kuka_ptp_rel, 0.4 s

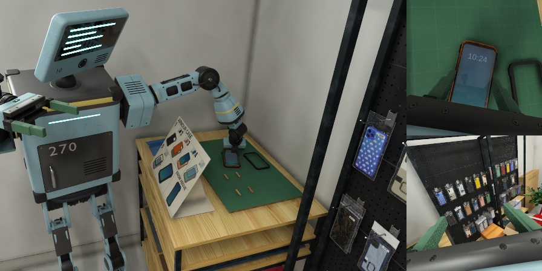R joints 83 32 -23 128 -124 75 33, 451 -103 567, 74 67 -7, 67 -74 -3, 110. L joints -15 114 -53 85 115 -38 -50, 80 766 46, -40 23 -89, 50 87 0, 71. Torso joints 502. Base. Camera 1180 -206 884, -73 52 -45, 55 83 6

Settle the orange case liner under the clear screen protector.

L: PTP_REL {A1 -0.41, A2 -1.38, A3 0.09, A4 -1.02, A5 -0.70, A6 0.40, A7 0.03}
L: GRIP(63.4)
